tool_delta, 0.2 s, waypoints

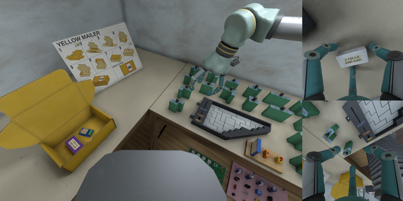R 208 347 388, -20 98 0, -18 -3 -98, 67, tips 0 -42 146, 36 21 147, -36 21 146. L -668 499 -72, 0 100 0, -68 0 -74, 88, tips 0 54 147, 45 -25 146, -45 -25 147. Base. Head 0 48. Camera 517, 0 75 67, 100 0 0

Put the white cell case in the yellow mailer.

R500500500500500500501t500500500i501501500m500500500 L501499501500500498501t500499500i501500500m499500500 B500500500 E499500
